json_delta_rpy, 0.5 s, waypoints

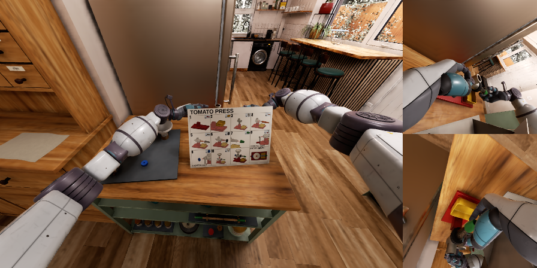R 902 -392 125, 28 96 -1, -25 7 -96, 26, tips 21 26 153, 22 90 154, 9 55 90. L 883 -149 171, -30 -95 -13, -93 25 27, 0, tips 45 -95 117, 40 -136 149, 7 -50 80. Base. Head -10 41. Camera 215 -14 594, 75 -13 -65, -17 -99 0

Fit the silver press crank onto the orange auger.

{"right": {"position": {"x": -8.9, "y": -29.6, "z": 1.5}, "thumb": {"thumb_x": 0.2, "thumb_y": -0.6, "thumb_z": 0.0}, "index": {"index_x": -0.6, "index_y": 0.4, "index_z": 0.5}, "middle": {"middle_x": 0.0, "middle_y": -1.1, "middle_z": 2.8}}, "left": {"position": {"x": -0.1, "y": -0.1, "z": 0.0}, "thumb": {"thumb_x": -0.1, "thumb_y": -0.3, "thumb_z": 0.5}, "index": {"index_x": 0.6, "index_y": 0.2, "index_z": 0.8}, "middle": {"middle_x": 0.0, "middle_y": 0.0, "middle_z": -0.1}}, "base": {"forward": 0.0, "left": 0.1, "turn_left": 0.0}}
